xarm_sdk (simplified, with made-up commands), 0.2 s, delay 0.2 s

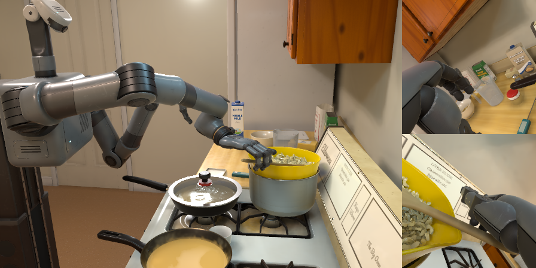R 679 -85 1104, 32 -35 -88, 65 -59 48, 0, tips 66 95 79, 27 81 104, 6 85 110, -16 79 105. L 492 263 1204, 41 24 -88, -74 -46 -48, 65, tips 17 -6 124, 27 -87 124, 6 -88 125, -13 -40 67. Base. Camera 568 -1065 1507, -5 96 -28, 100 4 -3
right.set_servo_cartesian([678.9, -85.4, 1104.1, 151.5, 2.5, 46.6])
right.set_gripper_position(0)
right.move_thumb(66.3, 95.0, 79.1)
right.move_index(27.2, 81.0, 104.3)
right.move_middle(5.6, 84.7, 110.4)
right.move_ring(-15.8, 78.8, 105.0)
left.set_servo_cartesian([492.3, 263.4, 1204.1, -151.3, -0.6, -58.4])
left.set_gripper_position(574)
left.move_thumb(16.9, -6.1, 123.9)
left.move_index(27.2, -87.1, 124.5)
left.move_middle(5.6, -87.8, 124.8)
left.move_ring(-13.1, -40.2, 66.8)
base.move(0.0, 0.0, 0.0)

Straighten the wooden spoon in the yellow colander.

right.set_servo_cartesian([668.4, -76.3, 1090.8, 151.6, 2.5, 46.6])
right.move_thumb(66.2, 95.0, 79.1)
right.move_index(27.5, 81.1, 104.4)
right.move_middle(5.6, 84.9, 110.4)
right.move_ring(-16.2, 79.0, 105.0)
left.set_servo_cartesian([492.2, 263.3, 1204.1, -151.3, -0.6, -58.4])
left.move_thumb(17.0, -6.2, 124.0)
left.move_index(27.6, -86.8, 125.3)
left.move_middle(5.6, -87.3, 125.1)
left.move_ring(-13.3, -39.7, 67.3)
